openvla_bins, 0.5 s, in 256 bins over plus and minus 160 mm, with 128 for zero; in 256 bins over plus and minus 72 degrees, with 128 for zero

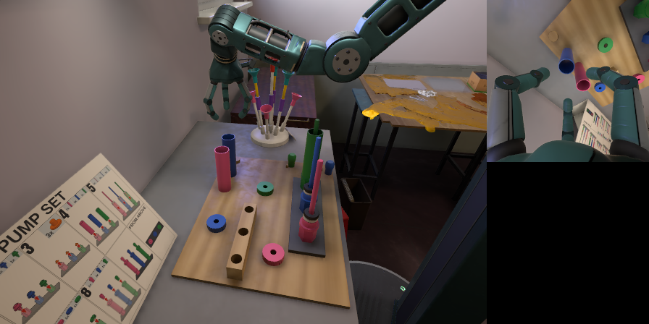R -45 -149 765, 1 82 57, 15 56 -81, 68, tips 0 -42 152, 37 21 152, -37 21 152. Base. Camera 549, -2 -83 -56

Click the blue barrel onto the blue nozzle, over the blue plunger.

126 147 144 128 128 128 117 128 128 128 128 128 128 128 128 128 128 128 128
